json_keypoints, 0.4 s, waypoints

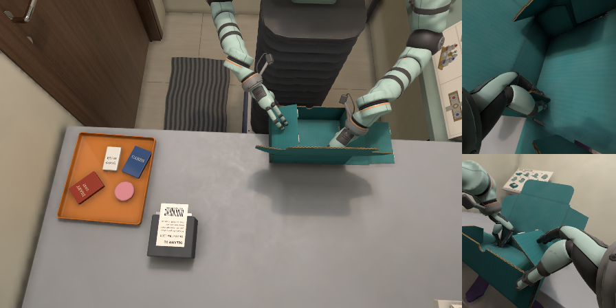R 368 -89 938, 27 62 -73, 88 15 45, 81, tips 13 -12 103, 18 79 107, 4 90 105. L 445 79 864, -3 3 -100, -79 61 4, 0, tips 11 -32 103, 18 -40 105, 2 -43 104. Base. Camera 797 -204 1779, -33 -3 -94, -6 100 -1
{"right": {"points": [336.1, -164.4, 1026.4, 323.7, -96.9, 915.9, 412.5, -82.0, 960.8], "thumb": [13.1, -11.5, 102.9], "index": [18.3, 79.1, 106.6], "middle": [3.7, 90.3, 104.6]}, "left": {"points": [448.8, 75.1, 984.2, 437.6, 85.0, 864.7, 453.4, 72.7, 863.9], "thumb": [10.7, -32.3, 103.3], "index": [17.7, -40.2, 104.7], "middle": [1.6, -43.1, 104.2]}, "base": [0.0, 0.0, 0.000]}

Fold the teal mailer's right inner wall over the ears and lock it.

{"right": {"points": [367.6, -140.6, 1028.1, 335.4, -96.9, 909.9, 424.8, -62.9, 940.9], "thumb": [12.6, -10.3, 103.3], "index": [18.3, 80.1, 106.6], "middle": [3.7, 90.1, 104.7]}, "left": {"points": [449.4, 75.8, 975.3, 436.8, 86.3, 856.0, 452.6, 74.0, 855.0], "thumb": [18.8, -66.1, 82.5], "index": [14.6, -16.8, 90.0], "middle": [4.8, -31.0, 97.8]}}
